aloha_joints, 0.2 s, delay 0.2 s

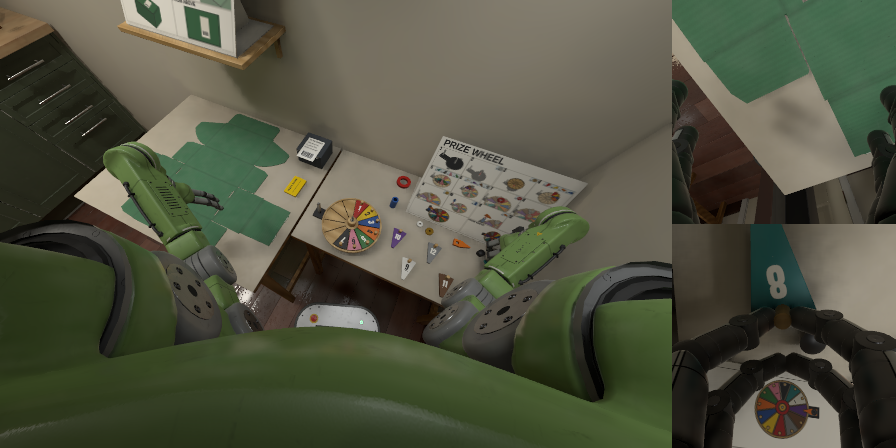R joints 49 4 27 73 134 129 2, 369 -526 45, 1 0 -100, 14 99 0, 6, tips 19 -12 146, 18 11 147, -18 7 144, -18 -5 144. L joints 42 -11 69 52 125 141 -147, 399 484 147, 0 0 -100, 64 -77 0, 126, tips 18 74 147, 18 -74 147, -18 -74 147, -18 74 147. Torso joints 729. Base. Camera 94 3 794, 43 3 -90, 8 -100 0
[0.736, -0.200, 1.204, 0.909, 2.187, 2.462, -2.565, 1.00, 0.018, 0.074, 0.147, 0.018, -0.074, 0.147, -0.018, -0.074, 0.147, -0.018, 0.074, 0.147, 0.855, 0.072, 0.466, 1.267, 2.334, 2.258, 0.040, 0.05, 0.019, -0.012, 0.146, 0.018, 0.011, 0.147, -0.018, 0.007, 0.144, -0.018, -0.005, 0.144, 0.729, 0.000, 0.000, 0.000]

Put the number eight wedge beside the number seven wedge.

[0.736, -0.200, 1.205, 0.909, 2.187, 2.463, -2.565, 1.00, 0.018, 0.074, 0.147, 0.018, -0.074, 0.147, -0.018, -0.074, 0.147, -0.018, 0.074, 0.147, 0.660, -0.189, 0.611, 1.460, 2.260, 2.383, -0.218, 0.00, 0.019, -0.001, 0.142, 0.018, -0.007, 0.139, -0.018, -0.004, 0.139, -0.018, 0.006, 0.139, 0.729, 0.000, 0.000, 0.000]
